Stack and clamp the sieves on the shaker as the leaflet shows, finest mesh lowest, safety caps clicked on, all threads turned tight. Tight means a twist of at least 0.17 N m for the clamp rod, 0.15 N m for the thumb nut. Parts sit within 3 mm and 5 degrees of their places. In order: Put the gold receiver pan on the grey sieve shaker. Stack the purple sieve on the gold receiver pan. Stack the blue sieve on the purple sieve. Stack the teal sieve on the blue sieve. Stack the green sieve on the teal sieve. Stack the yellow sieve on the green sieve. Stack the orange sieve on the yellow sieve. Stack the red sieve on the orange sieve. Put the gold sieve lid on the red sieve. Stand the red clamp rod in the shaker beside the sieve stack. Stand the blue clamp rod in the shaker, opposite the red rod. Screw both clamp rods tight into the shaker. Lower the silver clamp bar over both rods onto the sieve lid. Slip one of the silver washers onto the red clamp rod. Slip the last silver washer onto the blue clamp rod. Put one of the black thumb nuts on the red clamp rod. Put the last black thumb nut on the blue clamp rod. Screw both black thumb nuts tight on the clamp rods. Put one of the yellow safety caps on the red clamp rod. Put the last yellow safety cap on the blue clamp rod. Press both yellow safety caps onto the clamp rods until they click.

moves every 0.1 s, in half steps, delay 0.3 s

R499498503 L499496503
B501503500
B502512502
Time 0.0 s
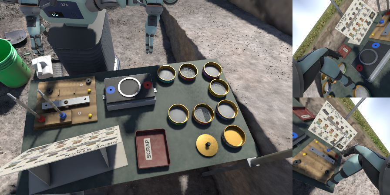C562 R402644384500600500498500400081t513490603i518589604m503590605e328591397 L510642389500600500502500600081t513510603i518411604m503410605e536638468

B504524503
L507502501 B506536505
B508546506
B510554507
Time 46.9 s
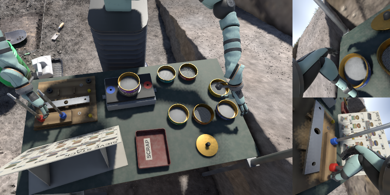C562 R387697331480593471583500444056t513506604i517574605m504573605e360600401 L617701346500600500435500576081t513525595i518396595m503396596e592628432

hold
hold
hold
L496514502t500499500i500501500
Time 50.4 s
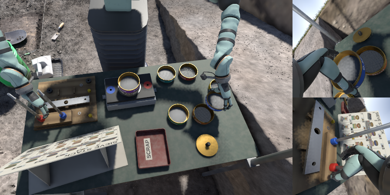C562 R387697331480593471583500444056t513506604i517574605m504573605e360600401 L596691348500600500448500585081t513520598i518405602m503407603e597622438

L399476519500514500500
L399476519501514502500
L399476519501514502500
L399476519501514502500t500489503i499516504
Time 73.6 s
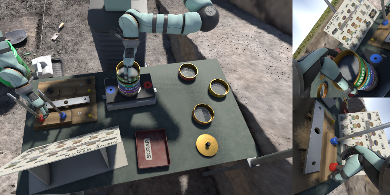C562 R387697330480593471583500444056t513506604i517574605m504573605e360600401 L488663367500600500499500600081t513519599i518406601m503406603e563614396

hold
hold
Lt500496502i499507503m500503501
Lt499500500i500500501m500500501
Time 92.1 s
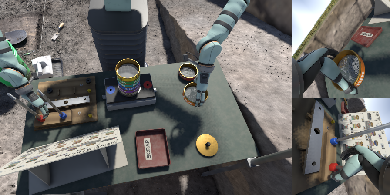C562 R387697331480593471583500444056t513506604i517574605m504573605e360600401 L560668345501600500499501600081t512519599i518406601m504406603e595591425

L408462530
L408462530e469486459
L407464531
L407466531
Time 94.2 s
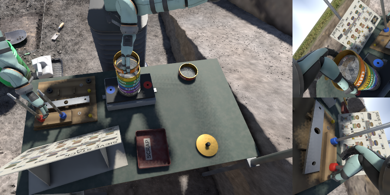C562 R387697331480593471583500444056t513506604i517574605m504573605e360600401 L487646367500600500499500600081t513519599i518405601m503407603e559580393

hold
hold
L503510503
L503522503
L503524503
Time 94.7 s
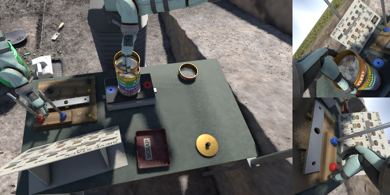C562 R387697330480593471583500444056t513506604i517574605m504573605e360600401 L488646367500600500499500600081t513519599i518405601m503407603e559580393

L503518503t497493502i500514504m501510502
L503516503
L502512504
L501506502
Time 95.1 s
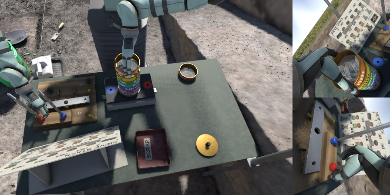C562 R387697330480593471583500444056t513506604i517574605m504573605e360600401 L488650367500600500499500600081t513519599i518405601m503407603e559583393

hold
hold
Lt502495502i499510503m500508501
Lt499498501i500503502m500503501
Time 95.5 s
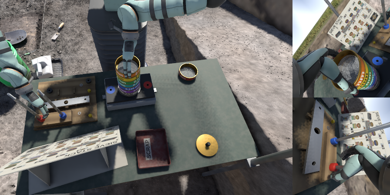C562 R387697330480593471583500444056t513506604i517574605m504573605e360600401 L488653367500600500499500600081t513519599i518406601m504407603e559586392

Lt499500500i500499500m500499500
Lt498501499i500499499m500499499
Lt498502499i500500499m500499499
Lt500503498i500499499m500498498
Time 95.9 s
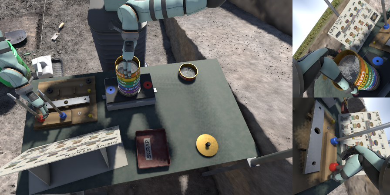C562 R387697331480593471583500444056t513506604i517574605m504573605e360600401 L488653367500600500499500600081t514519599i518404600m504406603e559586392

Lt498505497i500495497m500493495
Lt500506495i499494495m500492494
Lt501503498i499496497m500495496
L502498504t501499500
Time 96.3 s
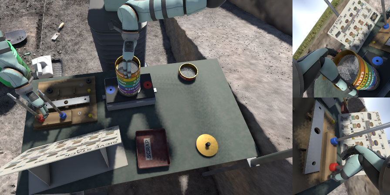C562 R387697330480593471583500444056t513506604i517574605m504573605e360600401 L488653367500600500499500600081t512522597i519402599m504403601e559586392

L502494504
L502478504
L503462501
L511464500
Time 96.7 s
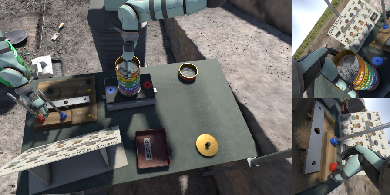C562 R387697330480593471583500444056t513506604i517574605m504573605e360600401 L488654367500600500499500600081t513526594i518397595m504397596e559586392

L523478499
L550502494
L574524490
L587542489
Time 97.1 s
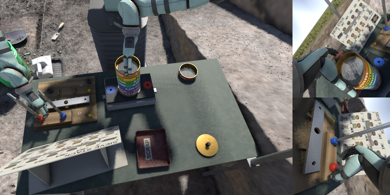C562 R387697331480593471583500444056t513506604i517574605m504573605e360600401 L489647367500600500499500600081t512525595i518397595m504397596e560582394

L591552490m500499500
L589554495
L586556503
L584556514
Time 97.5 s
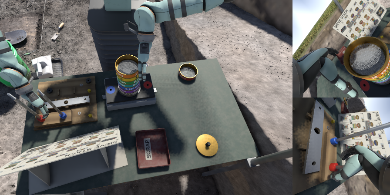C562 R387697330480593471583500444056t513506604i517574605m504573605e360600401 L505654364500600500499500600081t512525595i518397595m504397596e573586401

L583556526e548516556
L582554535
L579552543
L576552551
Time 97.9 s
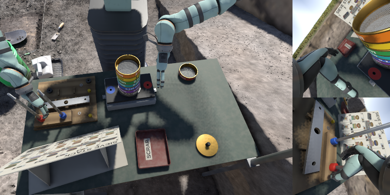C562 R387697331480593471583500444056t513506604i517574605m504573605e360600401 L524667366500600500499500600081t512525595i518397595m504396596e587593413

L575550553t500501500i500499500
L572548557
L570546562
L567546565
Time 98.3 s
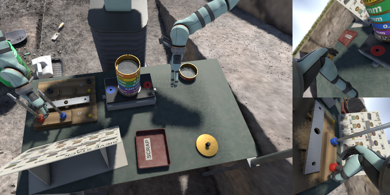C562 R387697331480593471583500444056t513506604i517574605m504573605e360600401 L541679375500600500499500600081t512525595i518397595m504396596e596595427

L565546566
L566544568
L563542567e508498540
L553536558e505498526
